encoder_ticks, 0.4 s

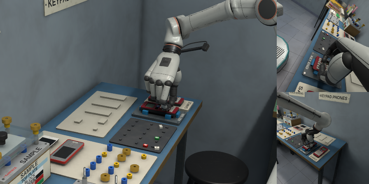R joints 22 32 85 1 101 -152, 581 -91 34, -8 0 -100, -1 100 0, 0, tips 25 51 155, 26 81 156, 9 63 92, -15 60 82, -31 59 74. Torso joints 425. Base. Camera 42 1292 705, 40 -83 -38, -89 -45 5
2296,2413,3013,2063,3196,322,0,25,51,155,26,81,156,9,63,92,-15,60,82,-31,59,74,425,0,0,2048

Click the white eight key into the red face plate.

2301,2391,3046,2093,3154,309,0,25,55,152,27,77,155,9,63,92,-15,60,82,-30,59,74,425,0,0,2048
